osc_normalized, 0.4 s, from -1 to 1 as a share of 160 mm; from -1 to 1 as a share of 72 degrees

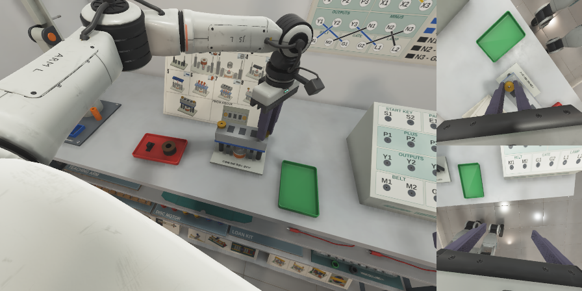R 350 -267 254, 0 0 -100, 0 -100 0, 128. L 544 110 139, 0 0 -100, -95 31 0, 25. Base. Head 29 49. Camera 138 38 532, 57 32 -76, 49 -87 0

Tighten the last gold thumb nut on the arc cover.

[0.000, 0.000, 0.000, 0.000, 0.000, 0.000, -1.00, 0.000, 0.000, 0.000, -0.001, 0.000, -0.686, 1.00, 0.000, 0.000, 0.000, 0.000, 0.000]
